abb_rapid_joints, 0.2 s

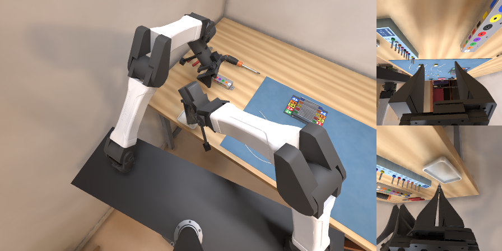R joints 62 36 87 19 104 18, 330 155 68, 48 41 -77, -64 77 1, 2. L joints 8 49 58 70 49 -83, 523 154 86, -5 -66 -75, 100 -6 -2, 60. Camera 11 27 684, 41 19 -89, 42 -91 0
T_ROB_R: MoveAbsJ [62.3,36.3,87.1,19.2,103.7,17.8], vmax, fine, tool0;
T_ROB_R: g_MoveTo 2.2;
T_ROB_L: MoveAbsJ [8.1,49.2,57.8,70.0,48.5,-83.5], vmax, fine, tool0;
T_ROB_L: g_MoveTo 59.6;

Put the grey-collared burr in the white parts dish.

T_ROB_R: MoveAbsJ [62.5,36.4,87.4,17.3,103.9,16.4], vmax, fine, tool0;
T_ROB_R: g_MoveTo 1.1;
T_ROB_L: MoveAbsJ [8.1,49.4,57.6,70.3,48.5,-83.5], vmax, fine, tool0;
